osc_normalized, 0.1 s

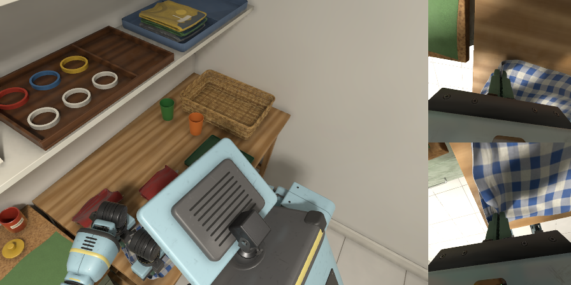R 390 109 849, -1 0 -100, -1 -100 0, 3. L 539 99 845, 0 0 -100, 0 -100 0, 2. Base. Camera 92 311 1867, 33 -58 -74, -83 -56 7

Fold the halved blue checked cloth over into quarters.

[-0.006, -0.035, 0.056, 0.000, 0.000, 0.000, 0.91, -0.001, -0.030, 0.056, 0.000, 0.000, 0.000, 1.00, 0.000, 0.000, 0.000]
